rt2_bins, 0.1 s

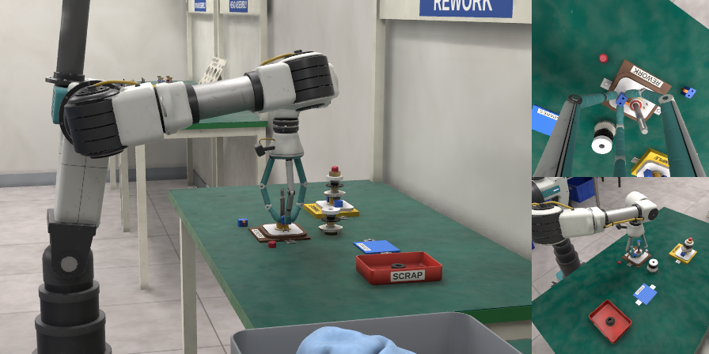R 509 148 51, 0 0 -100, 6 100 0, 19, tips 0 -12 201, 15 8 200, -17 9 201. Camera -47 -1779 533, 25 95 -19, 97 -26 0

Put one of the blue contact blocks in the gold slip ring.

0 128 128 126 128 128 128 248 128 128 128 128 128 128 128 128 128
